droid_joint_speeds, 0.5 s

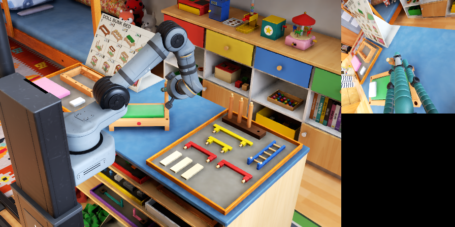R joints -5 24 47 120 -73 -69 34, 628 137 133, 37 77 -51, 90 -43 1, 26. Torso joints 735. Base. Camera -578 -1011 1106, 61 57 -55, 69 -73 1

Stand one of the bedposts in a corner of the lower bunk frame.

[0.00, 0.00, 0.01, -0.01, 0.01, 0.00, -0.01, 0.86, 0.000, 0.000, 0.000, 0.000]
